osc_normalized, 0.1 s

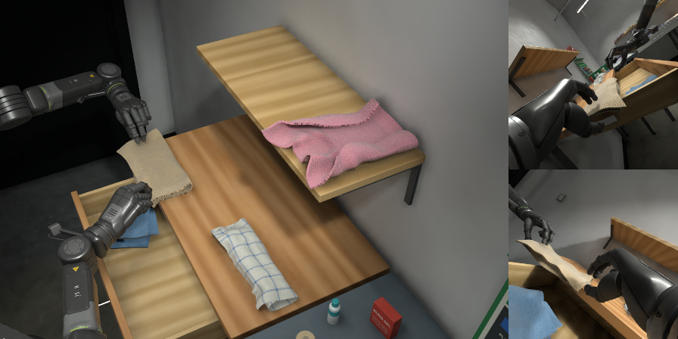R 519 37 818, 67 43 -60, 51 32 80, 20, tips 15 30 124, 24 64 125, 6 64 125, -10 40 66, -22 39 60. L 585 294 794, 8 -66 -74, -9 74 -67, 45, tips 15 -17 124, 24 -77 125, 6 -77 125, -10 -40 66, -21 -39 60. Base. Camera 348 -911 1771, 32 66 -68, 89 -45 -1

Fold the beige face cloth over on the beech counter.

[0.000, 0.000, 0.000, 0.000, 0.000, 0.000, 0.59, 0.000, 0.000, 0.000, 0.000, 0.000, 0.000, 0.000, 0.000, 0.000, 0.000, 0.000, 0.000, 0.000, 0.000, 0.000, -0.002, -0.001, -0.011, -0.001, 0.001, -0.007, 0.06, 0.000, 0.000, 0.000, 0.000, 0.000, 0.000, 0.000, 0.000, 0.000, 0.000, 0.000, 0.000, 0.000, 0.000, 0.000, 0.000, 0.000, 0.000]
